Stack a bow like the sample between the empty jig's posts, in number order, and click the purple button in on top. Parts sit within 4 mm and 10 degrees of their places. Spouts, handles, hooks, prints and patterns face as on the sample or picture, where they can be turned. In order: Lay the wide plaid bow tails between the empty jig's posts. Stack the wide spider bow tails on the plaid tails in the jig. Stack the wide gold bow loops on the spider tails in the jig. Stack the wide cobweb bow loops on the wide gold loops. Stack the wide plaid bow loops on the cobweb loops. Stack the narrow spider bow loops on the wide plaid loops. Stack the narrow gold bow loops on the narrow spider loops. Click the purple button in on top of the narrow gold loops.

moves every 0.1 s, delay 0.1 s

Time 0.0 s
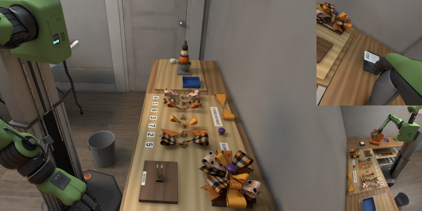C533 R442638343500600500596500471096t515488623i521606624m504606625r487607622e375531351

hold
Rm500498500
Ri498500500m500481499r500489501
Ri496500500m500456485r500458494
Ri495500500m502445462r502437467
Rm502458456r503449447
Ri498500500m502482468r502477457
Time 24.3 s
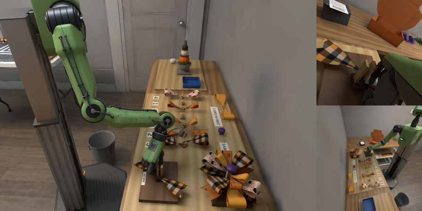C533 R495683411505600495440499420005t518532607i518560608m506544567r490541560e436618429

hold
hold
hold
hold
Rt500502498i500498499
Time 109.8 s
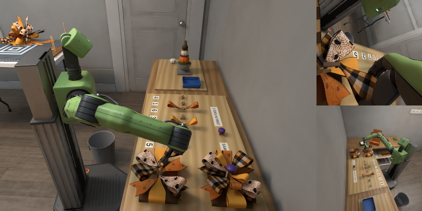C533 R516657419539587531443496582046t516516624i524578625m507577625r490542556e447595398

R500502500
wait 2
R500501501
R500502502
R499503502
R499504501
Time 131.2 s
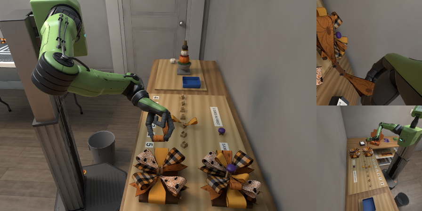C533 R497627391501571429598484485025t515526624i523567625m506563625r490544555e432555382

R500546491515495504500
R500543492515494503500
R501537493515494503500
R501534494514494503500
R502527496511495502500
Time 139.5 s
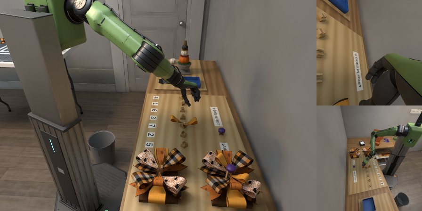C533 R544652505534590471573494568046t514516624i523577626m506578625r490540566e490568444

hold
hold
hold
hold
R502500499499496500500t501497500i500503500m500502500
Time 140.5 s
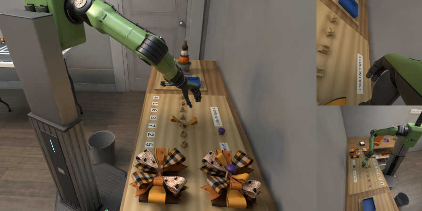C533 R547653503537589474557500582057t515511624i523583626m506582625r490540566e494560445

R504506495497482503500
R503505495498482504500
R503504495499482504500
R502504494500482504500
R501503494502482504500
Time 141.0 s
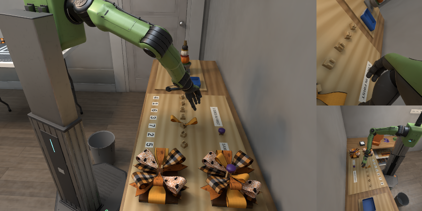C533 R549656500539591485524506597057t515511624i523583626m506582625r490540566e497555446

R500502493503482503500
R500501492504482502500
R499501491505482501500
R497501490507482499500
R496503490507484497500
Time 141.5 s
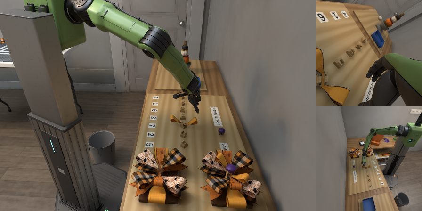C533 R548657496539592506492497600057t515511624i523583626m506582625r490540566e495557445

R495512490504491492500
R494522493501498488500
R494529496500505487500
R496531499501508488500
R497530500502507490500
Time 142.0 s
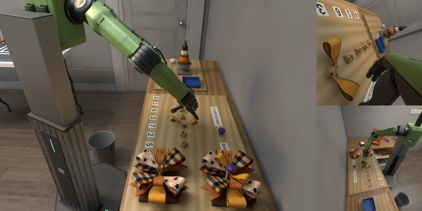C533 R547669494556582507493496600057t515511624i523583626m506582625r490540566e483574440

R498527501502505492500
R498521502502504495500
R499515501501503497500
R499507500
R500502500500500499500
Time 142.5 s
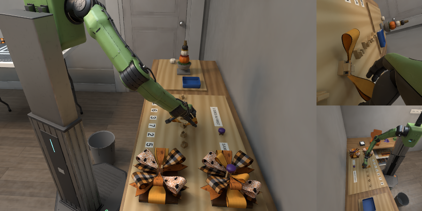C533 R546677494562578506498494600057t515511624i523583626m506582625r490540566e475587443

hold
hold
R499499501
R498498502t500505500i500496500m500496500
Rt500506500m500495500
R499499500500500500500t500506500i500496500m500495500
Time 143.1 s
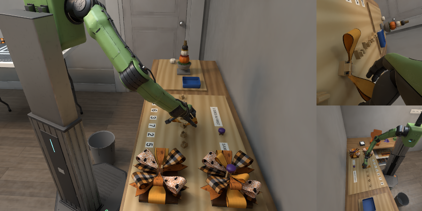C533 R546677495562578506497494600053t515513624i523581626m506581625r490540566e475586443

Rt500504500i500495500m500495500
Rt500504500i500495500m500495500
Ri500494500m500495500
Rt500503500i500494500m500495500
Rt500503500i500494500m500495500
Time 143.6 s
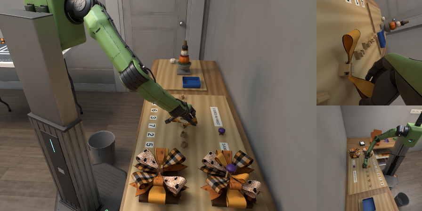C533 R546677494562578506497494600039t515519624i523574626m506573625r490540566e476586443

Rt500504500i500494500m500495500
Rt500504500i500494500m500495500
Rt500499500i500494500m500495500
Rt500502500i500498500m500499500
Rt500507499i500497499m500499499r500500499
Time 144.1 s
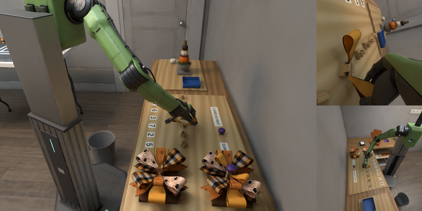C533 R546677494562578506497494600031t515520625i524566626m506566626r490540566e476586443

Rt500513497i500496498m500498498r500500497
Rt501513497i499494498m500496498
Rt501513497i499493498m500494498r500500497
Rt501511498i499492498r500500497
hold
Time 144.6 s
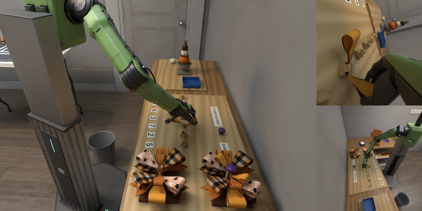C533 R546677494562578506497494600028t515523624i524567625m506566625r490540561e476586443

Rr500500497
R500499500500500500500
R501493500500499501500t502512498r500501497
R502484501499498503500
R504473502498496506500
R505466502497495509500r500501498
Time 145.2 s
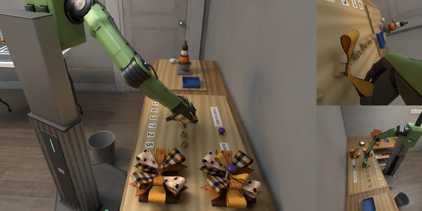C533 R547671495558581507494496600028t516523624i524567625m506566625r490541558e480579441

R506461506498493512500
R505461512498492513500
R502469525496494508500r500501499
R497478535494498501500
R494486536494501494500
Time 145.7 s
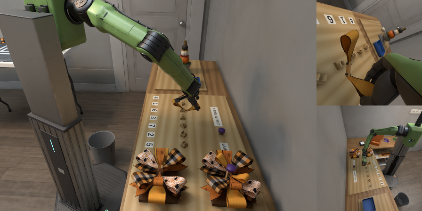C533 R548655504545589506485501599028t516523624i524567625m506566625r490542556e496556446

R493491531496503489500
R494493525498504488500
R494494521499504489500
R495494517499503491500
R496495513499503494500
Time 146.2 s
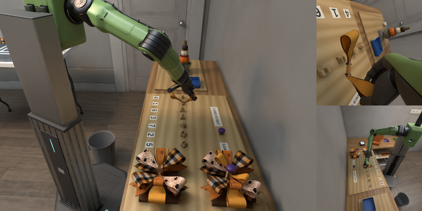C533 R545650517561579498493508599028t516523624i524567625m506566625r490543556e495560446

R497496508500502496500
hold
hold
hold
hold
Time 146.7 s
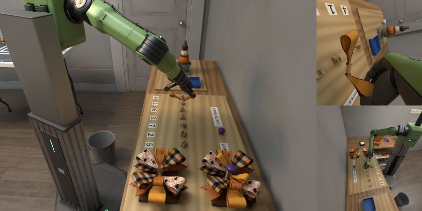C533 R545650518563578497494508599028t516523624i524567625m506566625r490543556e493562445

B500500495
R500500500 B500500485
B500500471
B500500460
R500500498 B500500450
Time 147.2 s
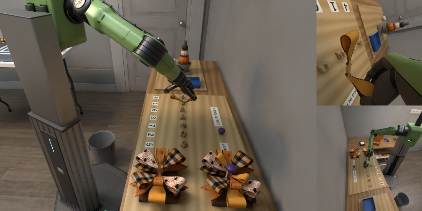C533 R546650507563578493501508600028t516523624i524567625m506566625r490543556e489562438

B500500441
B500500432
R500500500 B500500426
R500500499500500500500 B500500422
B500500418
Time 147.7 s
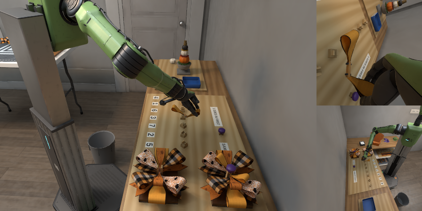C533 R543650467559578478525508596028t516523624i524567625m506566625r490543556e471562414

B500500416
B500500417
B500500419
B500500423
B500500428
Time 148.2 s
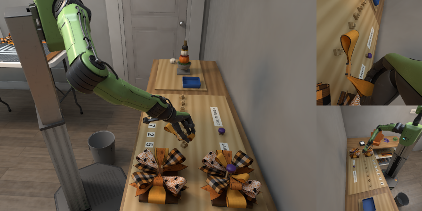C533 R524650419549578461554508584028t516523624i524567625m506566625r490543556e442562392

B500500435
B500500444
R500500502 B500500453
B500500464
B500500475
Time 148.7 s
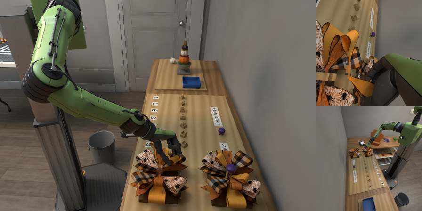C533 R508650396542578453568508573028t516523624i524567625m506566625r490543556e420562383

R501499501 B500500487
R501499502
hold
hold
R500500500
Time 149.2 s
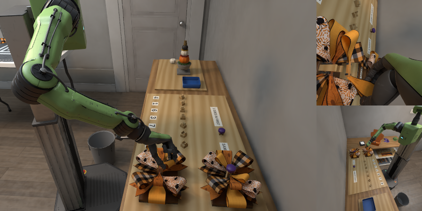C533 R506650394541578452569508572028t516523624i524567625m506566625r490543556e418562382

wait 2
R500501500500500500500
R500505500500500498500
R499510500501500497500
R499512500501500496500
R499511500501500497500
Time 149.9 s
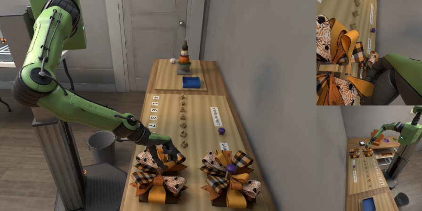C533 R506652394543577453569506572028t516523624i524567625m506566625r490543556e414569384

R499507501
hold
hold
hold
R500501500500500499500
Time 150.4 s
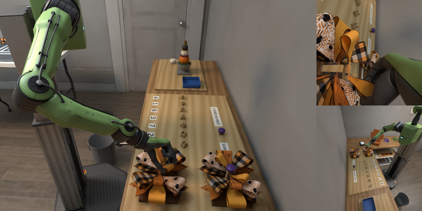C533 R506655394545576453569504572028t516523624i524567625m506566625r490543556e413571386

R500503500500501499500
R500504501
R500504501
R500504500500500499500
R500504500
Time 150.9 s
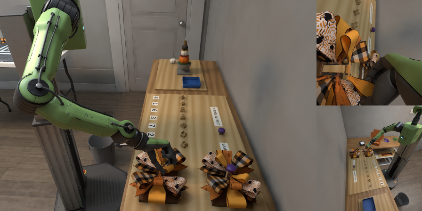C533 R506657394546575453570503572028t516523624i524567625m506566625r490543556e411575387

R499505501500500499500
R499505501
hold
hold
hold
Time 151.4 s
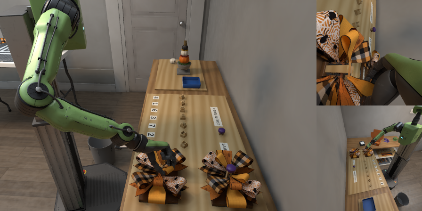C533 R506658395546575453570502572028t516523624i524567625m506566625r490543556e410577388

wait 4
R501501500
R501505500e500506500
R500509500e500509500
R500507500
hold
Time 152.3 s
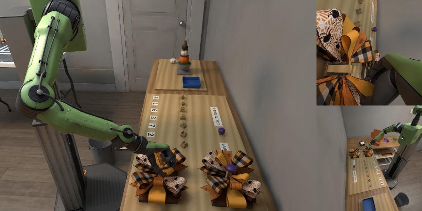C533 R506661394546575453570502572028t516523624i524567625m506566625r490543556e410580388

hold
hold
hold
Rt502511498i499493499m500496499r500501500
Rt501505499i499497499m500498499
Rt500499500i500501500m500501500r500499500
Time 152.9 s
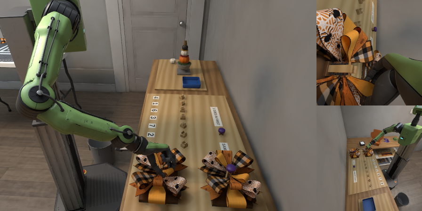C533 R506661395546575453570502572028t516523624i524567626m506566625r490543556e410580389

Rt500498500i500502500m500502500r500499500
Rt500497500i500503500m500503500
Rt500496500i500504500m500504500
Rt500493500i500508500m500509500r500499503
Rt500496500r500499505
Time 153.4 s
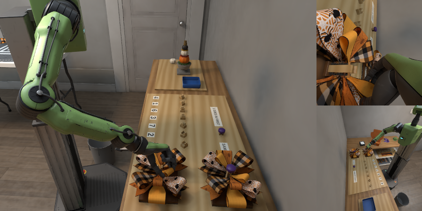C533 R506661395546575453570502572037t516519624i524571626m506570625r490542556e410580389

Rr500500507
Rr500499506
Rr500499505
hold
hold
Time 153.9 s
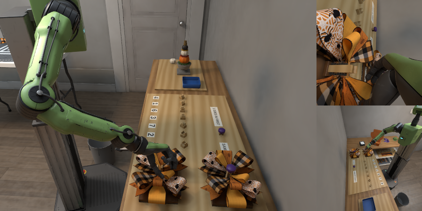C533 R506661395546575453570502572046t516516624i524577626m506577625r490540565e410580389

Rr500500501
Rt499501500
hold
hold
hold
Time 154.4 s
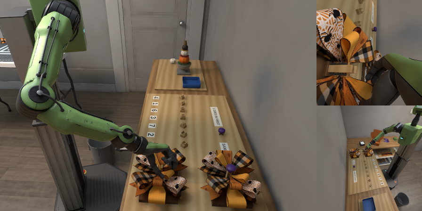C533 R506661395546575453570502572046t515516624i524577626m506577625r490540566e410580389

hold
R500494500500500501500
R501487500499500503500
R501478500498501505500
R502473500497503507500t500496500i500504500m500504500
